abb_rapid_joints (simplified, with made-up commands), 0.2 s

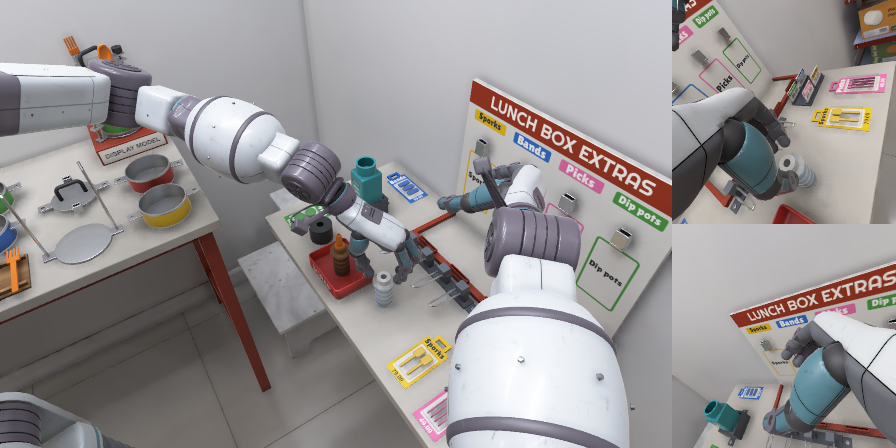R joints 63 35 -65 95 68 -33 62, 737 82 1084, -11 81 -57, 99 14 0, 84, tips 21 6 153, 30 110 155, 6 110 155. L joints 51 53 -69 111 44 -45 26, 604 140 884, 5 -5 -100, -80 59 -7, 38, tips 21 -29 153, 30 -87 154, 5 -88 155. Torso joints 568. Base. Camera 348 -366 1576, 23 68 -70, 92 -38 -7
T_ROB_R: MoveAbsJ [63.3,34.6,-65.1,94.6,67.8,-33.3,62.4], v10, fine, tool0;
T_ROB_R: g_MoveTo 83.5;
T_ROB_R: Set_thumb [21.3,6.2,153.1];
T_ROB_R: Set_index [30.1,110.4,154.8];
T_ROB_R: Set_middle [5.6,109.8,154.7];
T_ROB_L: MoveAbsJ [51.5,53.0,-69.2,110.7,43.7,-45.2,25.6], v10, fine, tool0;
T_ROB_L: g_MoveTo 38.1;
T_ROB_L: Set_thumb [21.1,-28.7,153.1];
T_ROB_L: Set_index [29.6,-86.6,154.3];
T_ROB_L: Set_middle [5.3,-87.8,154.7];
Set_torso [568.5];
Set_base [0.0,0.0,0.0];

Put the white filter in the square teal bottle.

T_ROB_R: g_MoveTo 83.6;
T_ROB_R: Set_thumb [21.4,5.8,153.1];
T_ROB_R: Set_index [30.1,110.6,154.8];
T_ROB_R: Set_middle [5.7,110.0,154.8];
T_ROB_L: MoveAbsJ [50.5,52.6,-69.4,109.8,42.7,-44.2,25.6], v80, fine, tool0;
T_ROB_L: Set_thumb [21.3,-28.4,153.1];
T_ROB_L: Set_index [29.5,-86.2,154.3];
T_ROB_L: Set_middle [5.4,-87.9,154.7];
Set_base [0.1,-0.1,0.0];
